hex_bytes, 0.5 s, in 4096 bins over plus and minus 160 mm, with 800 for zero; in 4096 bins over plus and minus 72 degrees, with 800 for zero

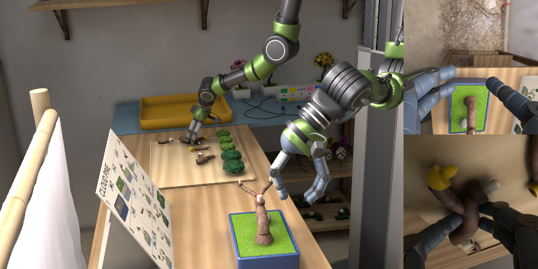R -85 705 1876, -42 90 -10, -15 -18 -97, 16, tips 0 -18 145, 12 16 146, -12 15 146. L 166 468 898, -13 98 -12, -99 -14 -4, 36, tips 0 27 145, 12 -25 146, -12 -26 146. Base. Camera 734, -2 34 94, 100 6 0

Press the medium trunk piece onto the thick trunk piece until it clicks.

7208635F3800800800FFE80080880D8007F97FD8007F78027FC805800800800800B60800800800800800800800800800800800800
